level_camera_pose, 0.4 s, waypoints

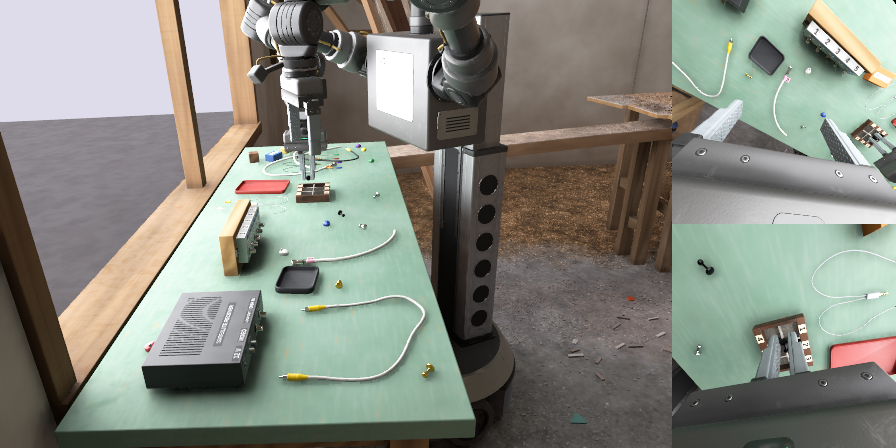R -95 417 1327, 0 100 0, -100 0 4, 13. L -70 233 955, 0 100 0, -36 0 93, 110. Base. Camera 1294, -2 39 92, 100 5 0
R476604582500600500400500504013 L482558489500600500464500593110 B500500500

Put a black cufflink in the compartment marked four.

R478605581500600500400500500000
